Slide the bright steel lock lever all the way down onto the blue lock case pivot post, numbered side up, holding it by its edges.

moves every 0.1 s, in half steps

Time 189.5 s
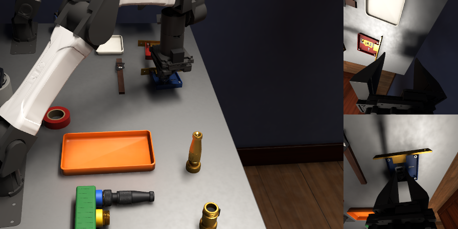C538 R506652491503600502592497539023 L485631554499600498481501598075

R500514500499500501500
R497518500497500503500
R499520499
R501520496
hold
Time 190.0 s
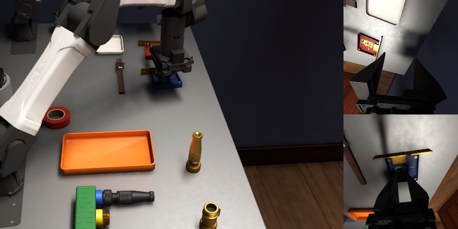C538 R506652491502600502592497539023 L485631554499600498481501598075

hold
R497520497497500503500
R499526496496500504500
R501532496
R500534500
R500524500497500503500
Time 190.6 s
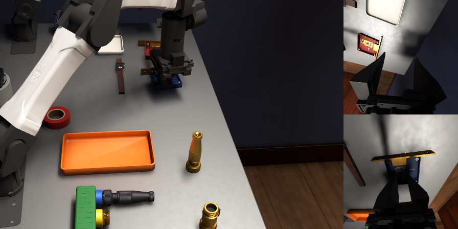C538 R506655491501600501592498539023 L485631554499600498481501598075

hold
hold
R501520499497500503510
R501520499497500503509
hold
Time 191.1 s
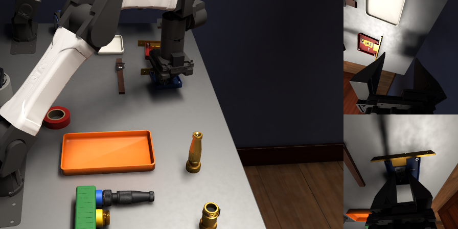C538 R506655491501600500592499539032 L485631554499600498481501598075

hold
R500504500500500500500
R500480500501500499500
R500460500503500497500
R501448501
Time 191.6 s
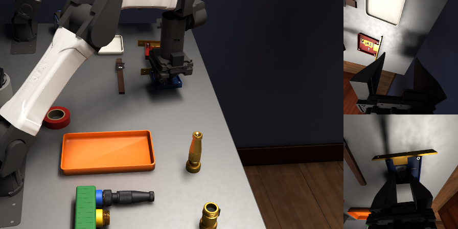C538 R505654490500600499592500540032 L485631554499600498481501598075

R506440503
R504440504501500499500
R500426503504500499500
R501404504513500493500
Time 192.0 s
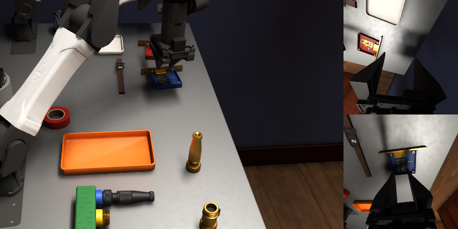C538 R506642491502600502592498539032 L485631554499600498481501598075

R499410499514500491500
R497426497513500493500
R497446497
hold
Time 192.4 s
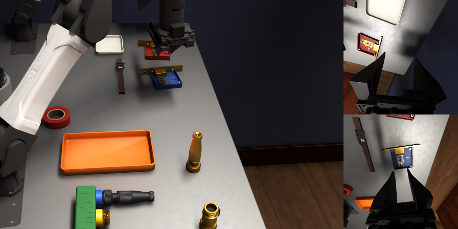C538 R506634491505600506592493539032 L485631554499600498481501598075

hold
R500472500
hold
hold
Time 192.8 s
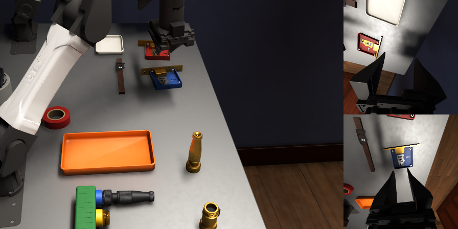C538 R505633490505600506592493539032 L485631554499600498481501598075

hold
hold
hold
hold
